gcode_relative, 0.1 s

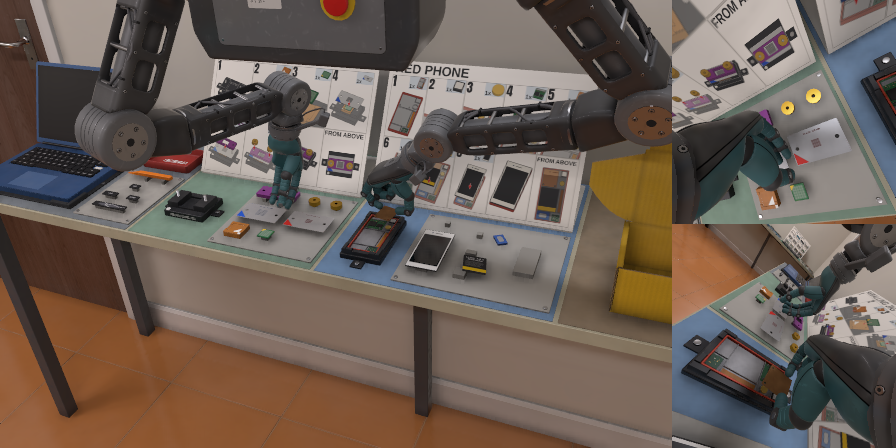R 195 -19 39, 14 1 -99, 17 99 3, 16, tips 17 24 107, 17 67 108, 6 44 68, -10 41 60. L 154 193 54, -64 1 -77, -75 -24 62, 15, tips 15 -32 124, 21 -62 126, 4 -62 125, -12 -63 122. Camera -881 -403 743, 77 36 -54, 38 -92 -7

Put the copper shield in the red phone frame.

T1 G91 G1 X1.5 Y5.4 Z-3.5 A0.0 B-0.5 C1.9 S1.1
